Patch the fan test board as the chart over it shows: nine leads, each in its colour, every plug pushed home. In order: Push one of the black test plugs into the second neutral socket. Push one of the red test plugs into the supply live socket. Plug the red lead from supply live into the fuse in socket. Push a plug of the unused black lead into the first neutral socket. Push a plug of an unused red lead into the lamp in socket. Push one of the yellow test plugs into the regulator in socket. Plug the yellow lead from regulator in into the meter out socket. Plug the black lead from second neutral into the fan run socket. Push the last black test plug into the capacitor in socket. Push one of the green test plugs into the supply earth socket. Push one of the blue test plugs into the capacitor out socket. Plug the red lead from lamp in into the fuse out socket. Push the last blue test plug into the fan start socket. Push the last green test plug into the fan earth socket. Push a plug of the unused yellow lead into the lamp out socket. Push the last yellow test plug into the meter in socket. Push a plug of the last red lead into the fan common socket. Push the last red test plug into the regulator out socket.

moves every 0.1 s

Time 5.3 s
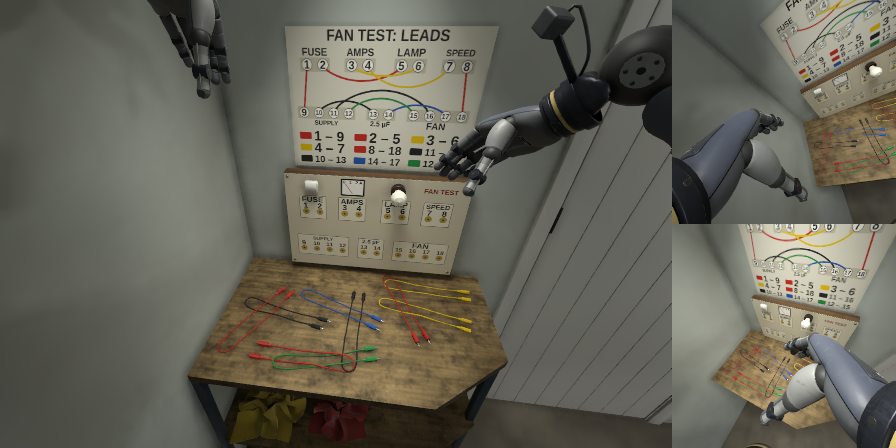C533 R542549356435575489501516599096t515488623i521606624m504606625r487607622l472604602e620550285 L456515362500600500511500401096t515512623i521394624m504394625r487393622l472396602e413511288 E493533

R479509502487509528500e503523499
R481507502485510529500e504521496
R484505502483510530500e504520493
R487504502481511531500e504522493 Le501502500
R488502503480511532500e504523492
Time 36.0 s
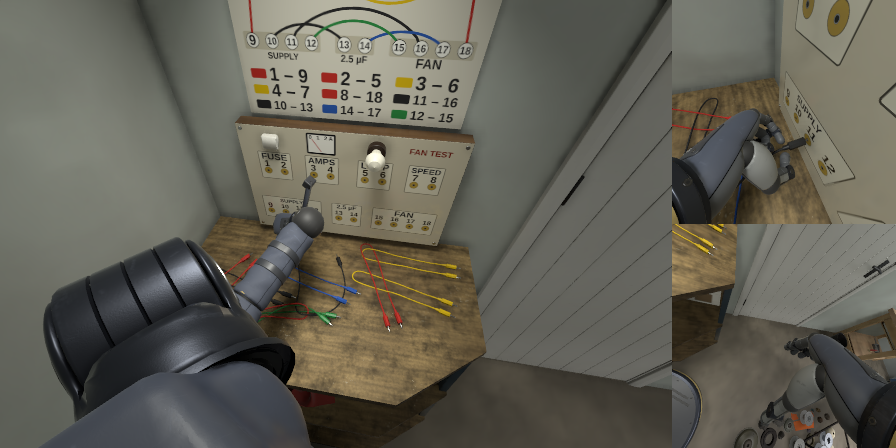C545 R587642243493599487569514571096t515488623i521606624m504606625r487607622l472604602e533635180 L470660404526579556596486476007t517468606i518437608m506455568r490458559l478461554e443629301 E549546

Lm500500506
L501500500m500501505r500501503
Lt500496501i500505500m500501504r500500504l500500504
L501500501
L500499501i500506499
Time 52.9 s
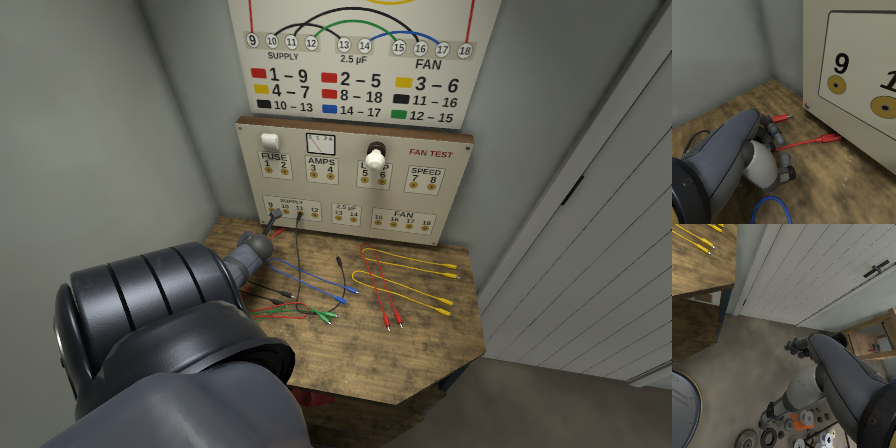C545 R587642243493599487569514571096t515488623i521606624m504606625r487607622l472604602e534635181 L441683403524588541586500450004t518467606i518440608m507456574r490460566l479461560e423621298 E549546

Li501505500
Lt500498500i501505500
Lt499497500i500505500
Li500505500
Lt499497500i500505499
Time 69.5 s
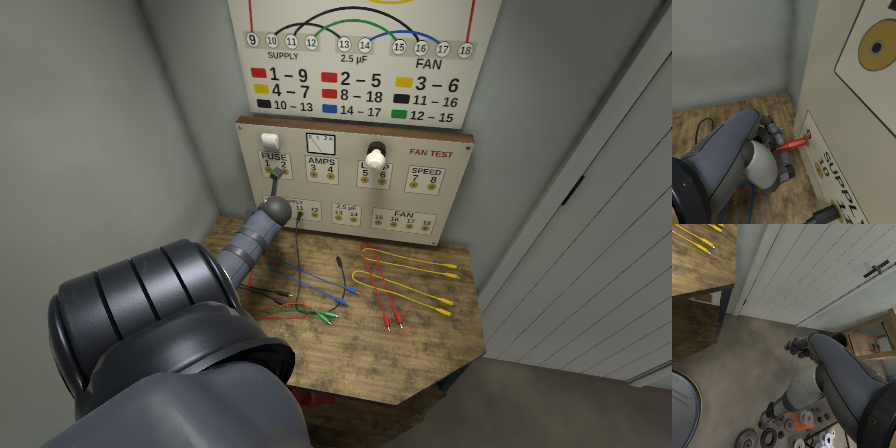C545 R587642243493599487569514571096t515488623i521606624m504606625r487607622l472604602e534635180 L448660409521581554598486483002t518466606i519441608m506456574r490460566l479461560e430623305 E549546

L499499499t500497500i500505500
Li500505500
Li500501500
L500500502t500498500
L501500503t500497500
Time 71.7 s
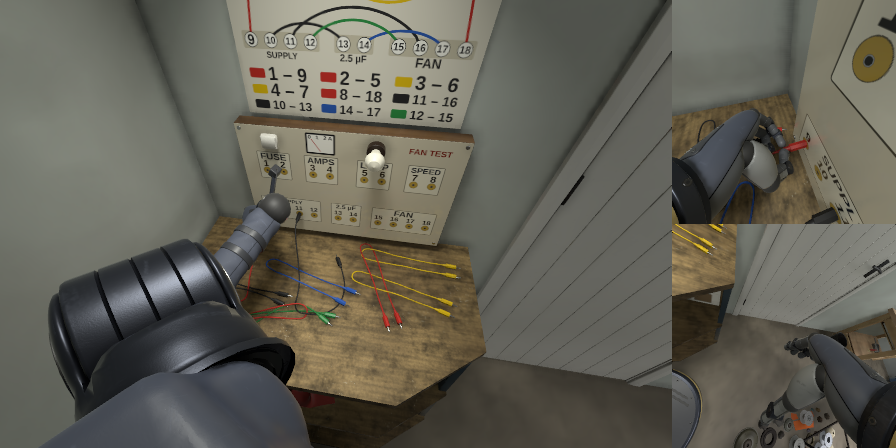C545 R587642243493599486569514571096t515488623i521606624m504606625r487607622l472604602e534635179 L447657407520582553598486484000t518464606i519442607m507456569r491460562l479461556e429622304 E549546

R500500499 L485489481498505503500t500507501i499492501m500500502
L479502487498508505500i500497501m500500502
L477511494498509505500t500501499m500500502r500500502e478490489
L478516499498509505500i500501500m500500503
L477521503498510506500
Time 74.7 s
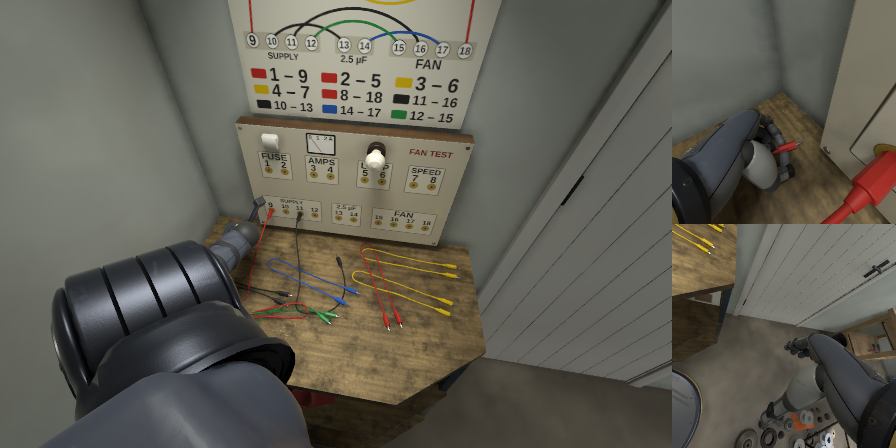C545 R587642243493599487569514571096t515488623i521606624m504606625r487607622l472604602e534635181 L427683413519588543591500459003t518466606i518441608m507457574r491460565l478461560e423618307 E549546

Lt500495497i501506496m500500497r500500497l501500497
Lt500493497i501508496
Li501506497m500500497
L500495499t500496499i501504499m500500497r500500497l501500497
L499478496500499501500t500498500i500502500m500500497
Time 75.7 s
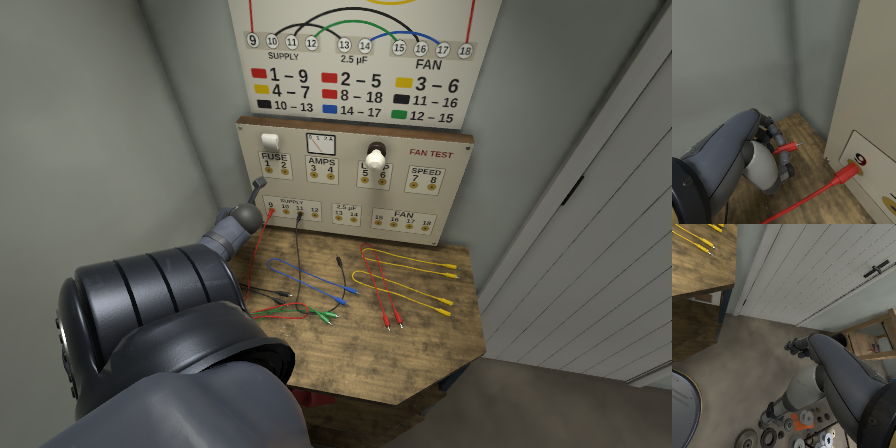C545 R587642243493599487569514571096t515488623i521606624m504606625r487607622l472604602e534635181 L429660405511588546594506466001t518466606i519442608m507456565r490460558l479460553e415615300 E549546

L522452481502494504500t501493497i501507496m500499498l500499498e501501501
L525453483502493504500r500499499e505501508
L528454486501493504500t501493497r500499499e510500517
L528457492501494504500t501492496i502508496m500499499r500499499l500499499e513499524
L526462499500495504500r499499499e515497528
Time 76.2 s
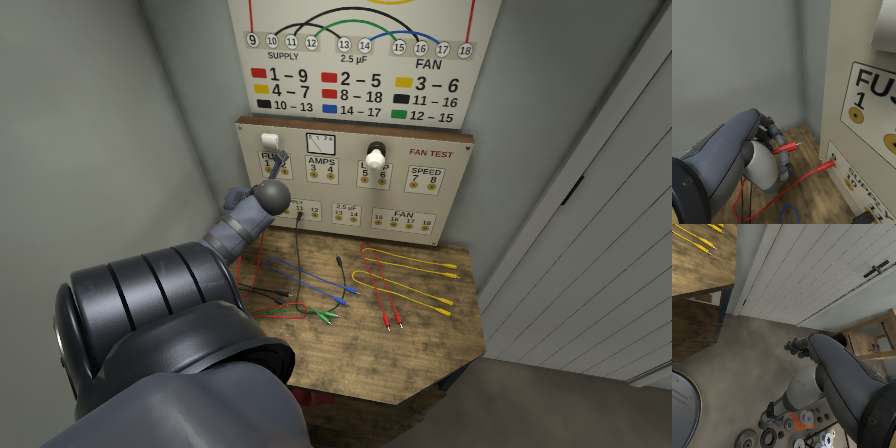C545 R587642243493599487569514571096t515488623i521606624m504606625r487607622l472604602e534635181 L443633397498587549597515478001t518465605i519443607m507455563r490458556l478458551e418615305 E549546

L522466506500496503500e516495530
L518473511500497502500t501492497r500499499e515493529
L514481515500497502500t501495498i500505498
L509490520t500497499i499503499r500499500
L505498521m500501501r500500501l500501501
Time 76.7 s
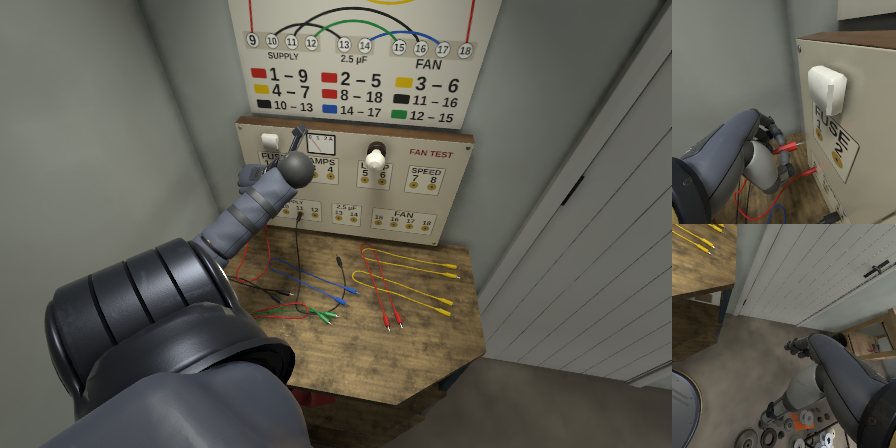C545 R587642243493599487569514571096t515488623i521606624m504606625r487607622l472604602e533635181 L450623404492587549597518483002t518465606i518443608m507455563r490457556l478458550e426612319 E549546

L502501513i500504498
L501500505
L501500501
hold
hold
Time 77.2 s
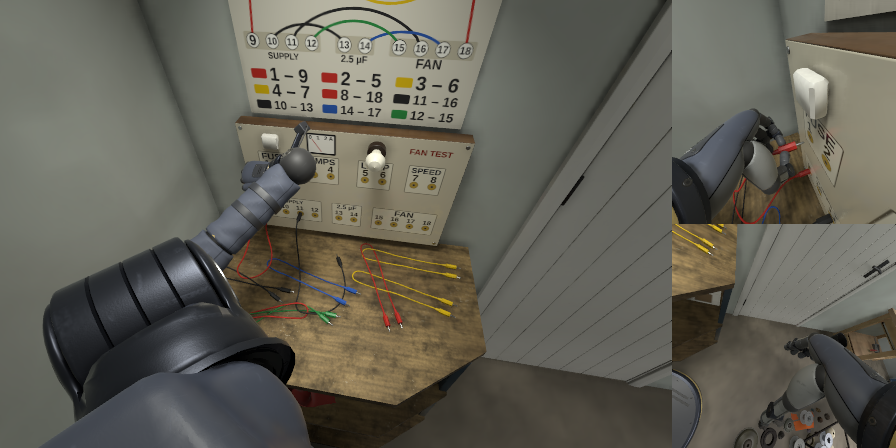C545 R587642243493599487569514571096t515488623i521606624m504606625r487607622l472604602e534635181 L451623407493587549597518483002t518466606i518443608m507456564r490458557l478459551e428612322 E549546

hold
L499500500
hold
L500499499
hold
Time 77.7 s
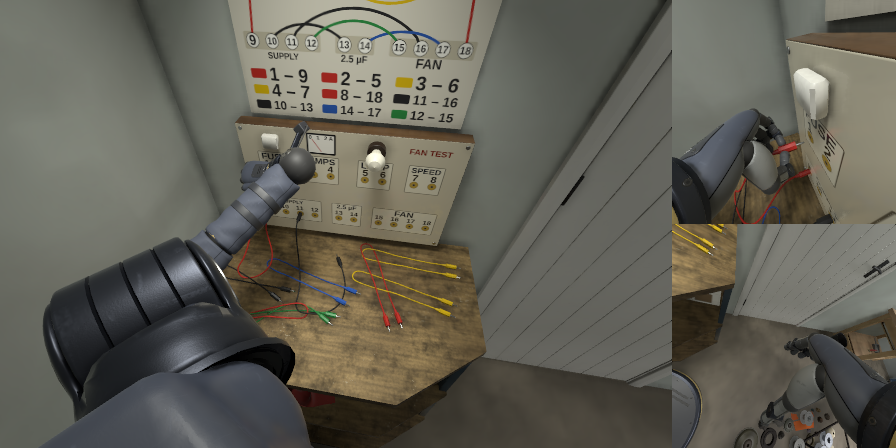C545 R587642243493599487569514571096t515488623i521606624m504606625r487607622l472604602e534635181 L450623407493587549597518483002t518466606i518443608m507456564r490458557l478459551e428612321 E549546

hold
L500500500
hold
L499500501t501495498i501505497m500500501
L499499504t501494498i501506497
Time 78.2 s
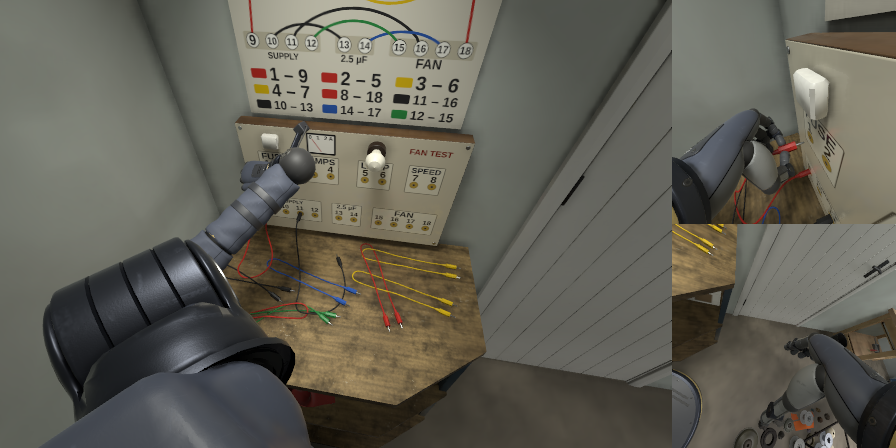C545 R587642243493599487569514571096t515488623i521606624m504606625r487607622l472604602e534635181 L450623407493587549597518483002t518466606i518443608m507456564r490458557l478459551e428612321 E549546

L498497507m500500499
L499498506t501493497i501507497l501499500
L500499505m500499499r500499499
L501500503
L501499503
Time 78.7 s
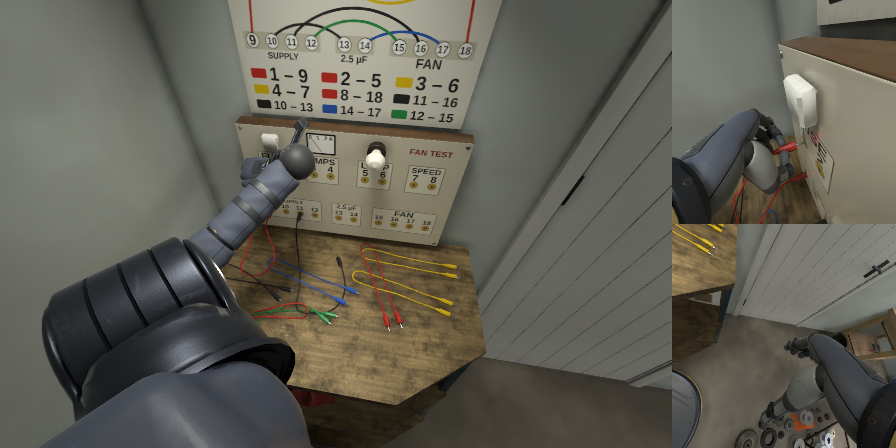C545 R587642243493599487569514571096t515488623i521606624m504606625r487607622l472604602e534635180 L450623410493587549597518483002t518465606i518443608m507455563r490457556l479458551e429611323 E549546

L501498502
L501498502
L501498502501500500500
L502498503
L502498504502501500500i501507496
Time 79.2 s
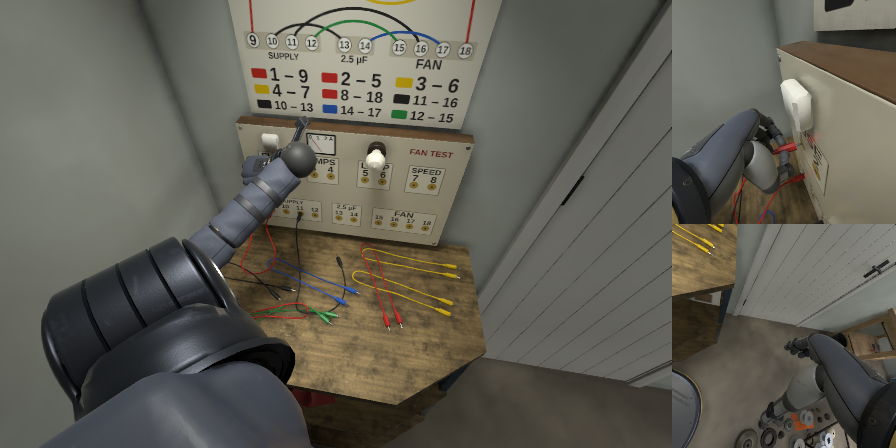C545 R587642243493599487569514571096t515488623i521606624m504606625r487607622l472604602e534635181 L451622411493586550597518483001t517465606i518443608m507455563r490457556l479458551e430611324 E549546

L501499504502501499500t502492496i502508495
R501500500 L502501504t502490495i502510494
L502501504501500500500t502489495i502511494
Lt502488494i502512493
Lt503486493i503513492
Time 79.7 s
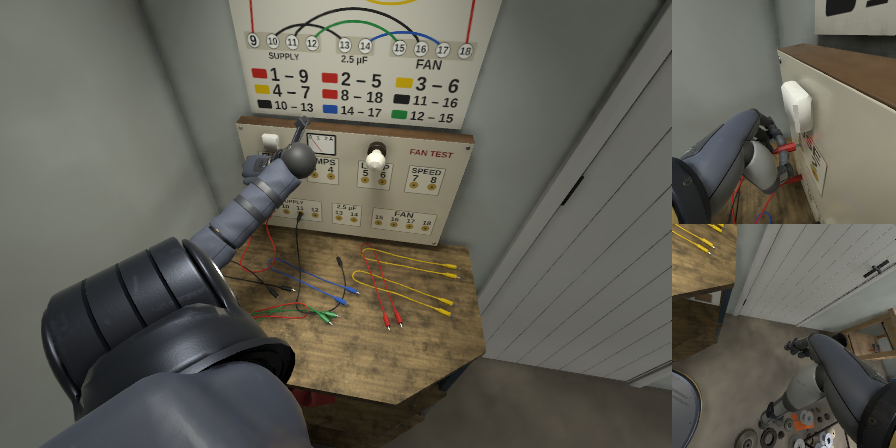C545 R587642243493599487569514571096t515488623i521606624m504606625r487607622l472604602e534635181 L451622412493585552597518483001t517465606i520443608m507455563r490457556l479458551e430611324 E549546

hold
Li501514491
hold
R500500501
hold
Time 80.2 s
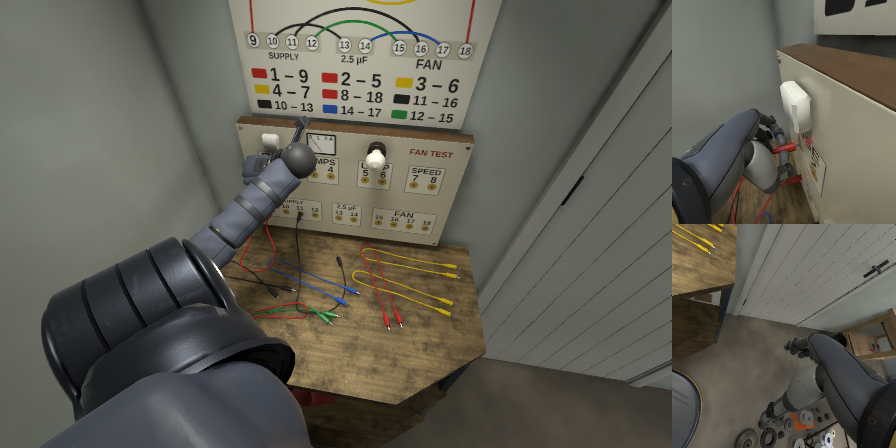C545 R587642243493599487569514571096t515488623i521606624m504606625r487607622l472604602e534635181 L451622412493585552597518483001t517465606i520443608m507455563r490457556l479458551e430611324 E549546

L501500502
L501500501
L501500502501501500500t504481489i502519487
L502500505502501500500t505477485i504522483
L502500508503501499500
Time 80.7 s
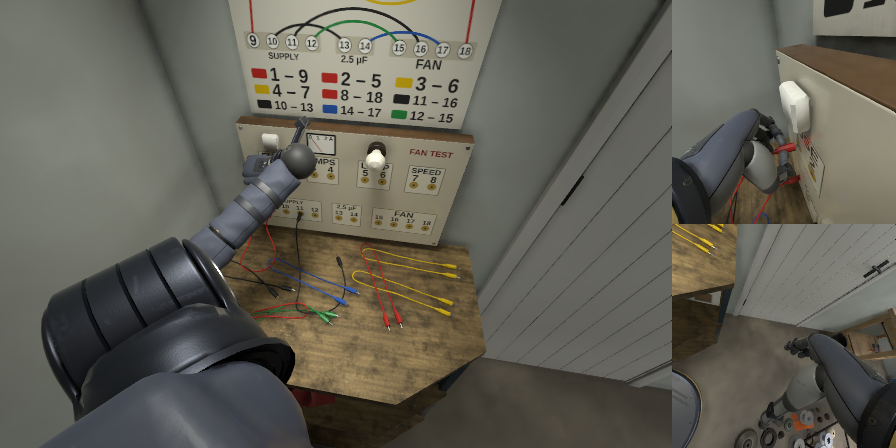C545 R587642243493599487569514571096t515488623i521606624m504606625r487607622l472604602e534635181 L451622413494584553597518483001t516464606i518443608m507455563r490457556l479458551e430611324 E549546

L502500510504501499500
L502501511505501499500t506477485e499498502
L503500514505501500500
L503500514504501500500
L503500513
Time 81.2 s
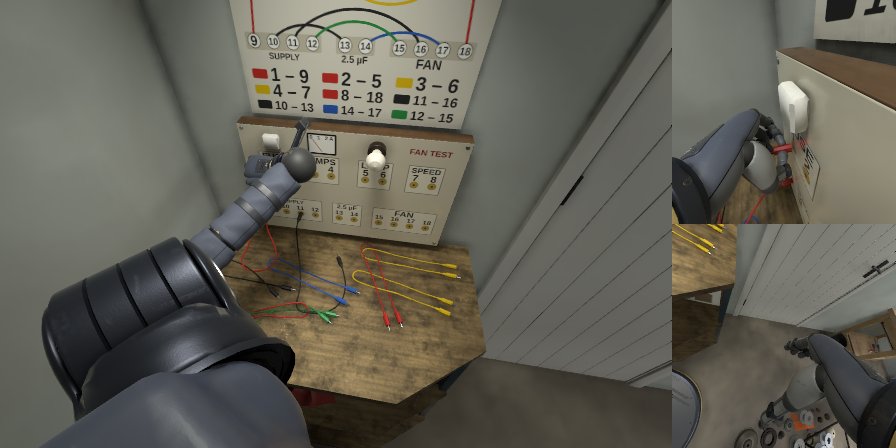C545 R587642243493599487569514571096t515488623i521606624m504606625r487607622l472604602e534635182 L452622416495581559597518484000t514464605i518443608m507455563r490457556l479458551e430611324 E549546

L503499511
hold
hold
hold
L500499504t505481489i504519488
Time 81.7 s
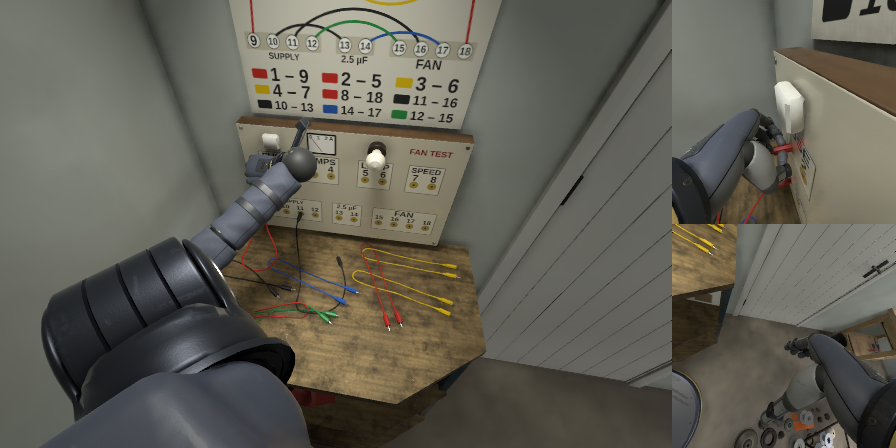C545 R587642243493599487569514571096t515488623i521606624m504606625r487607622l472604602e534635182 L452622416495581559597518484000t515464605i518443608m507455563r490457556l479458551e430611325 E549546

L499499500t502492496i502508496
L499500496t500501500i500499500
R500500501 L498500491t500502500i500498500
L498501486t499504500i499497499
L498502483t499503501
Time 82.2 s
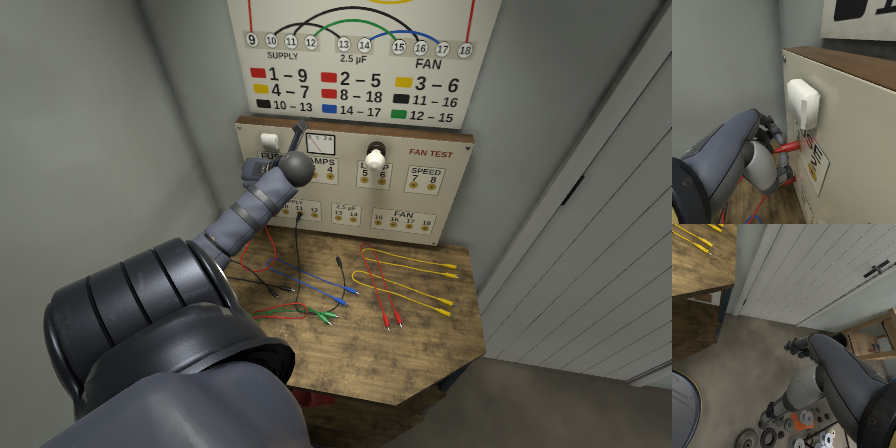C545 R587642243493599487569514571096t515488623i521606624m504606625r487607622l472604602e534635180 L451622411495580559597518483005t515467606i518440608m507455563r490457556l479458551e428612320 E549546

L499502488t499502500i499498500
L500501495t501500500i500498500m500501503r500501502l500501501
Lt502500500m500502506r500500504l500500503
Lt503500500m500502507r500501505l500501504
Lm499501507r500503505l500501503
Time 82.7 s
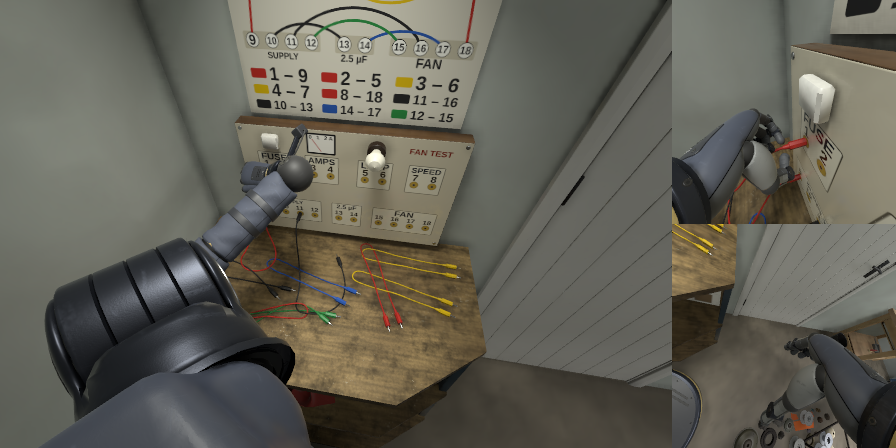C545 R587642243493599487569514571096t515488623i521606624m504606625r487607622l472604602e534635180 L451623409495580559597518483006t516468606i518438608m507457569r490458560l478459554e426613318 E549546

R500500499 L501500500m499500505r500503504l501503504
Lr500502503
L500499498m500499502r500500502l501501503
L499492489r500500502l500500502
L498485477m500500501e489499492
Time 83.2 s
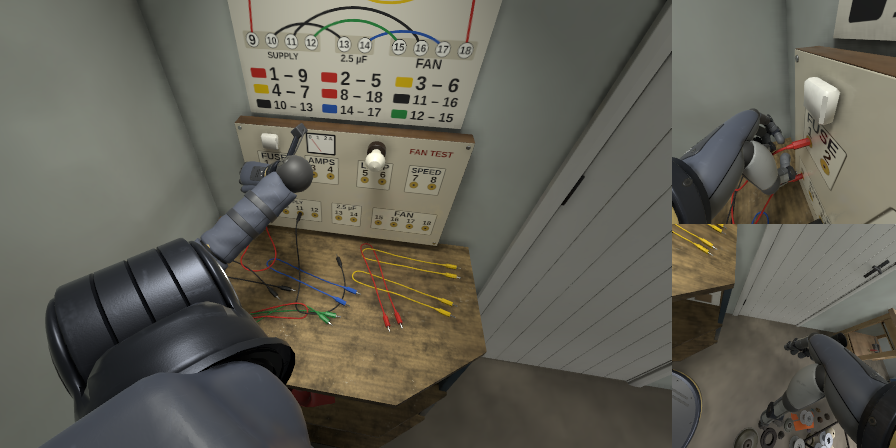C545 R587642243493599487569514571096t515488623i521606624m504606625r487607622l472604602e534635180 L451620406495580559597518483007t517468606i518437608m506456574r490460565l479461559e426613317 E549546

L496485466l500500501e485500485
L494489460r500500501e484503478
L494492459e486504476
L494493460e487504476
L493500459
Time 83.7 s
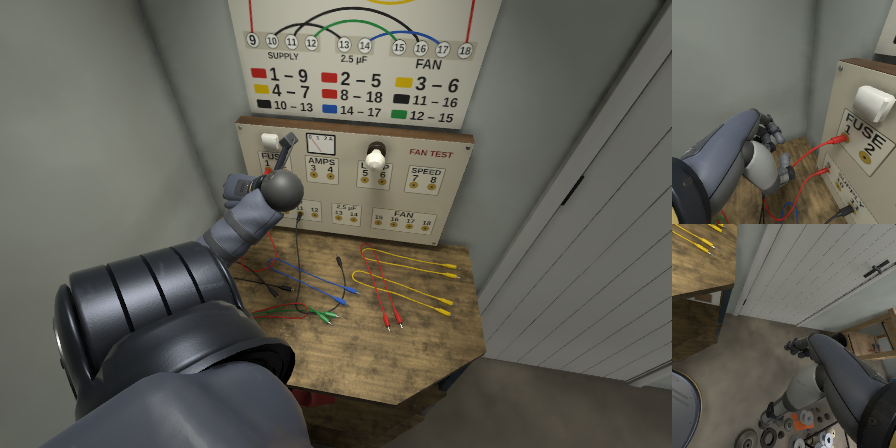C545 R587642243493599487569514571096t515488623i521606624m504606625r487607622l472604602e534635181 L447615385495580560597518483007t517468606i518437608m506457574r490460566l479461559e418614307 E549546

L492508460e496514460
L494507474e502513469
L498503490
hold
hold
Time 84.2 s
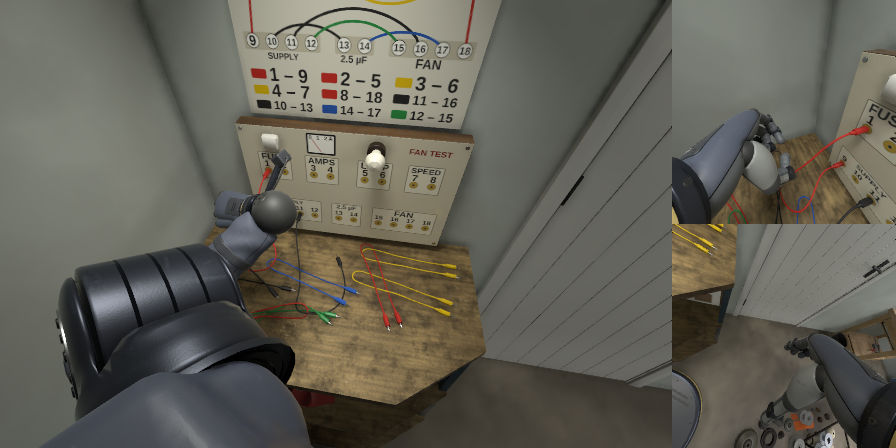C545 R587642243493599487569514571096t515488623i521606624m504606625r487607622l472604602e534635180 L445618376495580559597518483007t517468606i518437608m506457574r490460566l479461559e417618296 E549546

hold
hold
L501499499
R500500500
hold
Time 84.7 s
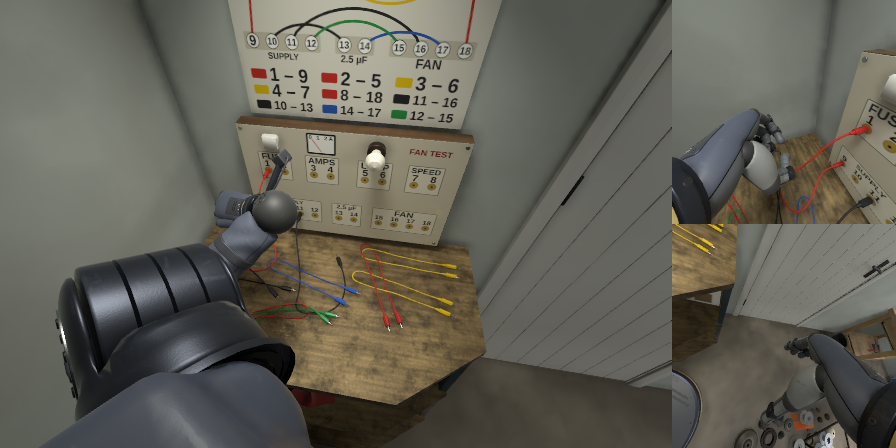C545 R587642243493599487569514571096t515488623i521606624m504606625r487607622l472604602e534635181 L446618376495580559597518483007t517468606i518437608m506457574r490460566l479461559e417618296 E549546

hold
hold
hold
hold
L500503500498501500500
L500507501495503501500
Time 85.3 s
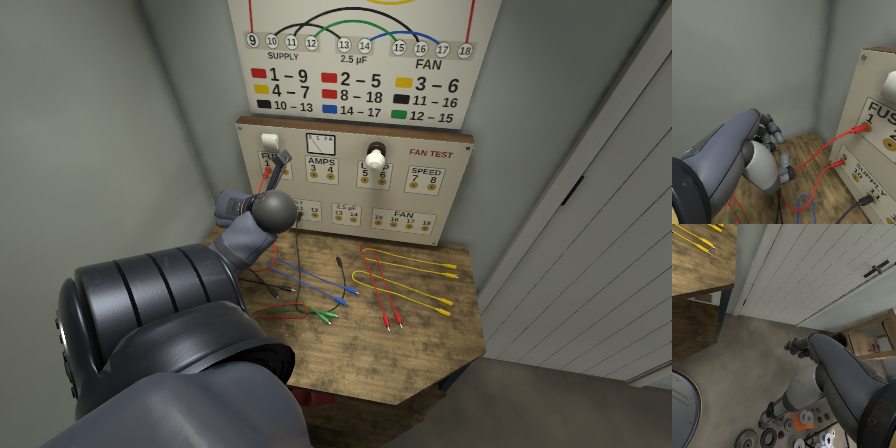C545 R587642243493599487569514571096t515488623i521606624m504606625r487607622l472604602e534635181 L446618376496581559597518482007t517468606i518437608m506457574r490460566l479461559e417618296 E549546

L500512502491505502500e500501499
L499517501487507503500e501502498
L499522501484510503500e501502497
L499526500481512503500e500502497
L499530499478514503500e501502497
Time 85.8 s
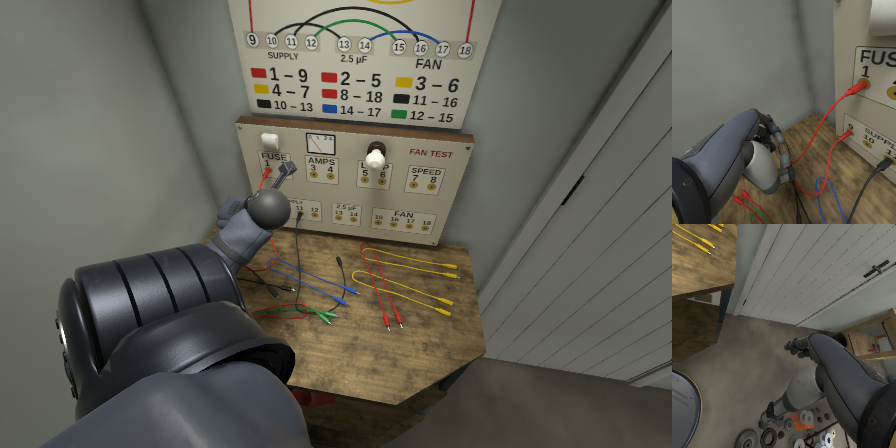C545 R587642243493599487569514571096t515488623i521606624m504606625r487607622l472604602e534635181 L446630376499594533591515461007t517468606i518437608m506457574r490460566l479461559e418619295 E549546

L499533497476517502500e501502496
L500535495475520500500e501502495
L500535492474522498500e501502495
L500535490475524496500e501502495
L500534489476526494500e501503494
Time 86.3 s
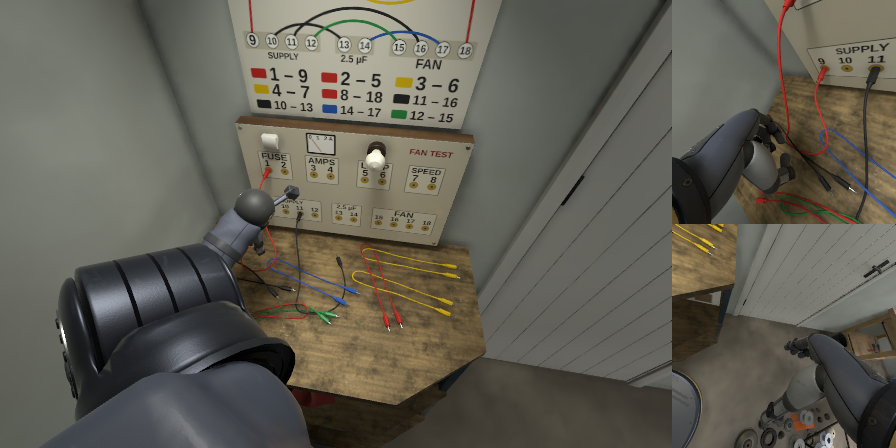C545 R587642243493599487569514571096t515488623i521606624m504606625r487607622l472604602e534635181 L446649370505599486567486427007t517468606i518437608m506457574r490460566l479461559e418620293 E549546

L501533487477528491500e502503494
L502530486479529488500e502502494
L502527486483529486500e502502494
L502524487487529484500e502503494
L503521487490528481500e502503494
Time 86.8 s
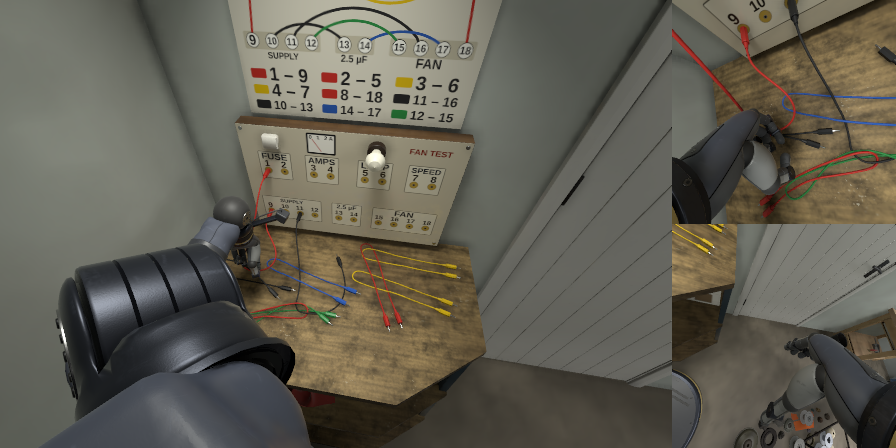C545 R587642243493599487569514571096t515488623i521606624m504606625r487607622l472604602e534635181 L447663362510588453521452415007t517468606i518437608m506457574r490460566l479461559e419621290 E549546

L503518489494527480500e502502494
L503515492499525479500e502502494
L503512494502522479500e502502494
L502509495505519479500e502502494
L501507497508517480500
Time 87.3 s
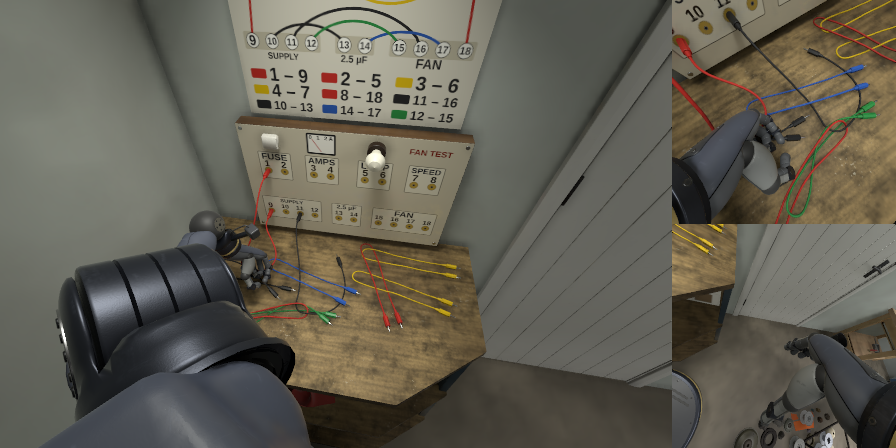C545 R587642243493599487569514571096t515488623i521606624m504606625r487607622l472604602e534635180 L449671358521581446461456419007t517468606i518437608m506457574r490460566l479461559e420623287 E549546

L500506499510514482500
L499505501512511484500
L498503503512509486500
L498502503512507488500
L497502503511505489500e500501497
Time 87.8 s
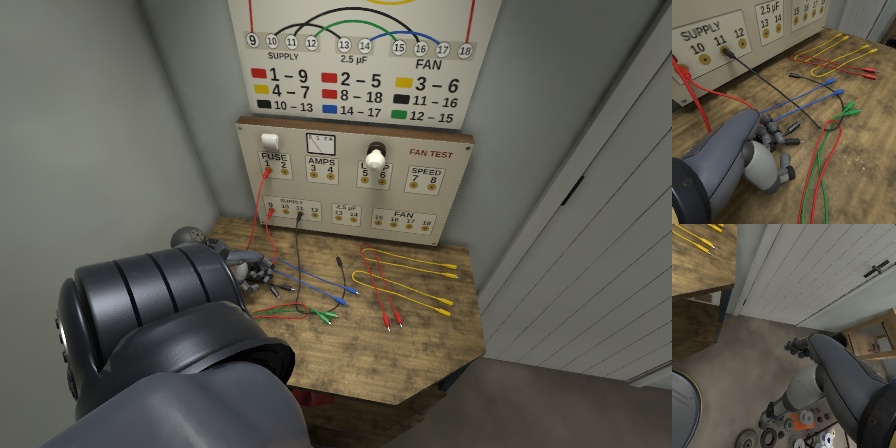C545 R587642243493599487569514571096t515488623i521606624m504606625r487607622l472604602e534635180 L449673359534584458438486422007t517468606i518437608m506457574r490460566l479461559e422624284 E549546

L497502503509503492500
L497500503507502494500
L499500502505501496500
L499500501503500498500
L499500501502500499500
